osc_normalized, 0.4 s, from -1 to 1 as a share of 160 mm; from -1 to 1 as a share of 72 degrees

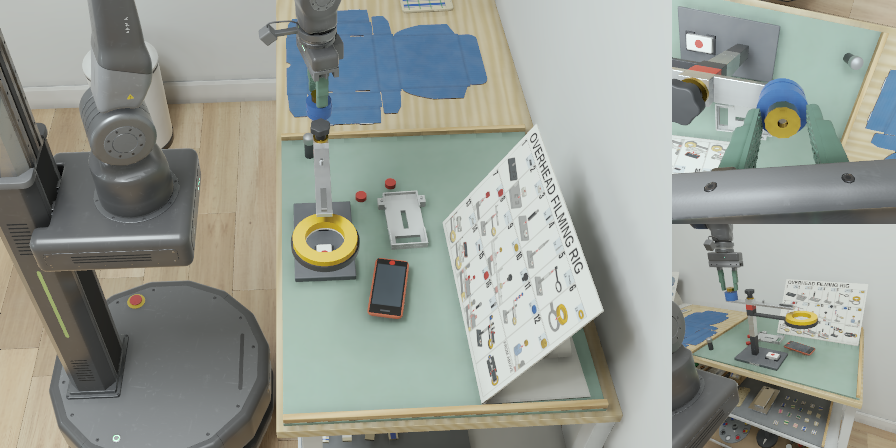R 423 63 304, 0 0 -100, -27 96 0, 38. Base. Camera 411 -1125 1285, 2 66 -75, 100 -4 -1

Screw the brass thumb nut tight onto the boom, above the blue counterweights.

[0.000, 0.000, 0.001, 0.004, -0.002, 0.670, 0.32, 0.000, 0.000, 0.000]
